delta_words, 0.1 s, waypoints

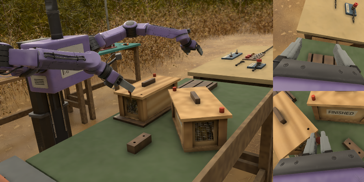R -54 326 1052, 71 66 25, 33 0 -94, 16. L 366 304 1669, 50 63 59, 77 0 -64, 92. Base. Camera 528, -3 31 95, 100 8 0

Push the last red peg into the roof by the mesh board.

R left 2 up 16 away 37 ccw 7 close 15 L right 0 B500500500
